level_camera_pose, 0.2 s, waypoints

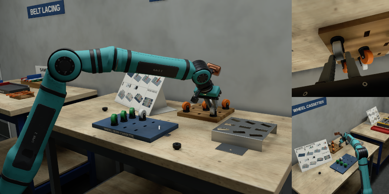R 307 345 1242, 38 80 47, -78 0 62, 23. Camera 420, -1 23 97, 100 4 0
R577586560538580547422500562023

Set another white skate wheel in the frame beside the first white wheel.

R577586560538580547422501562000
